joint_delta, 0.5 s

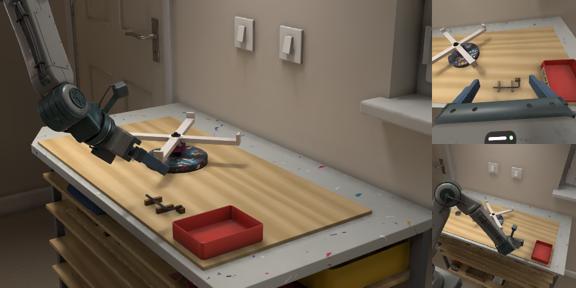R joints 15 33 -47 123 97 64 48, 471 -311 127, 77 10 -63, 9 -99 -4, 110. Torso joints 483. Camera -107 -1462 599, 52 79 -33, 84 -55 -1

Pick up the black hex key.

R452551459487531524477500
